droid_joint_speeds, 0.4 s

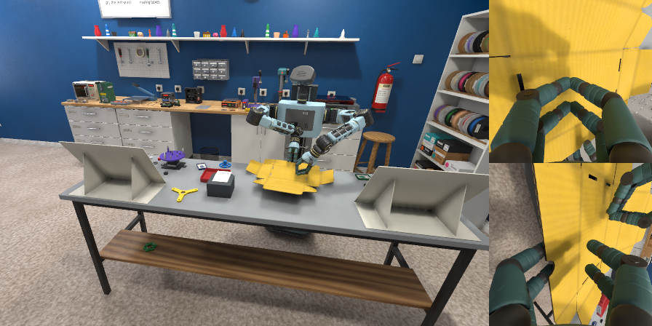R joints 96 11 -112 130 40 -97 125, 392 1 33, 74 1 -67, 67 1 74, 40, tips 19 -28 131, 19 28 131, -19 28 131, -19 -28 131. L joints 106 33 -120 87 133 -49 124, 525 53 40, 0 -53 -85, 1 -85 53, 0, tips 19 4 130, 19 -6 131, -19 -5 130, -19 5 130. Torso joints 542. Base. Camera 1760 104 637, -87 -26 -42, -30 96 2

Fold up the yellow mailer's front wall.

[0.00, 0.00, 0.00, 0.00, 0.00, 0.00, 0.00, 0.74, 0.000, 0.010, 0.000, 0.000, -0.013, 0.000, 0.000, -0.013, 0.000, 0.000, 0.015, 0.000, -0.06, -0.01, -0.01, -0.01, -0.02, 0.05, -0.02, 1.00, 0.000, 0.034, 0.020, 0.000, -0.051, 0.030, 0.000, -0.052, 0.031, 0.000, 0.050, 0.031, 0.000, 0.000, 0.000, 0.000]
